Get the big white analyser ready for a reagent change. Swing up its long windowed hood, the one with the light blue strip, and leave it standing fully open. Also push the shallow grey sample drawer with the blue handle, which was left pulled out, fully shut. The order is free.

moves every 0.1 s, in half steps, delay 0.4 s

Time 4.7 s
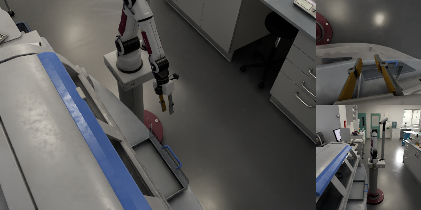C554 R515845494516593468570466437027

R515520462508544486500
R515520462507542484500
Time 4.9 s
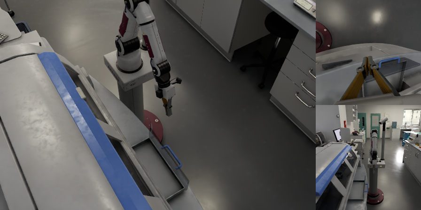C554 R516847490516594468559466427000

R515520462505542486500
R514520463505542486500
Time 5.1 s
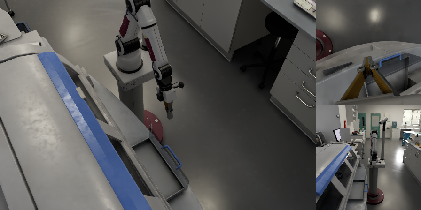C554 R518848486515594469548465419000

R514520463507544487500
R514522463508544486500
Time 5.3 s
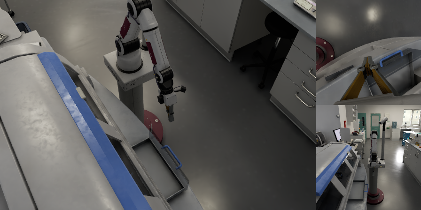C554 R519850483515594469535466413000

R514522463508544486500
R514522463507542484500
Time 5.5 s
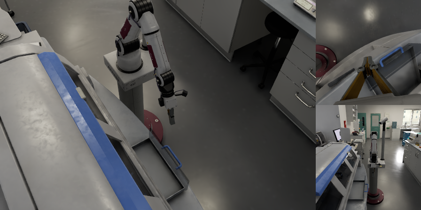C554 R521852480515594469522466408000

R514524463505542486500
R514526463505542486500
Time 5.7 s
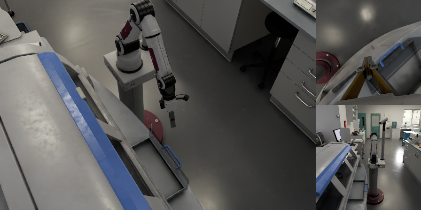C554 R522854476515594469507468405000

R512526462505544486500
R512528462507544484500
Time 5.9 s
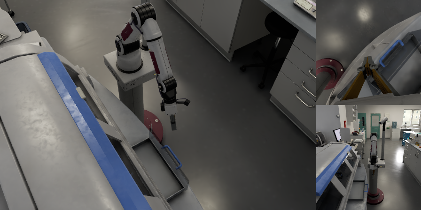C554 R523856473515594470493471405000

R511528460507542484500
R512532459508542486500
